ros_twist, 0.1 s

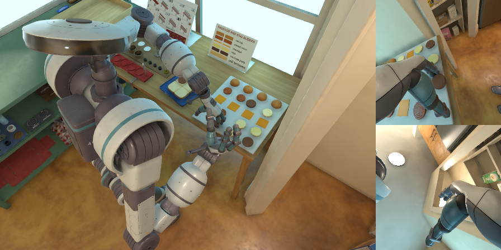R 281 -288 1309, 24 34 91, -17 -91 38, 119, tips 21 -14 152, 30 130 154, 6 130 154. L 460 -44 889, -11 21 -97, -44 87 24, 110, tips 21 8 153, 34 -123 155, 9 -123 154. Base. Camera -77 -603 1998, 32 45 -83, 77 -64 -5

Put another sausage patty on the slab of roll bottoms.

right_twist: {linear: {x: 0.000, y: 0.000, z: 0.000}, angular: {x: 0.00, y: 0.00, z: 0.00}}
right_gripper: {position: 0.119}
right_thumb: {thumb_x: 0.000, thumb_y: 0.000, thumb_z: 0.000}
right_index: {index_x: 0.000, index_y: 0.000, index_z: 0.000}
right_middle: {middle_x: 0.000, middle_y: 0.000, middle_z: 0.000}
left_twist: {linear: {x: -0.013, y: 0.096, z: 0.004}, angular: {x: -0.02, y: -0.03, z: -0.47}}
left_gripper: {position: 0.110}
left_thumb: {thumb_x: 0.000, thumb_y: 0.000, thumb_z: 0.000}
left_index: {index_x: 0.000, index_y: 0.000, index_z: 0.000}
left_middle: {middle_x: 0.000, middle_y: 0.000, middle_z: 0.000}
cmd_vel: {linear: {x: 0.000, y: 0.000}, angular: {z: 0.00}}
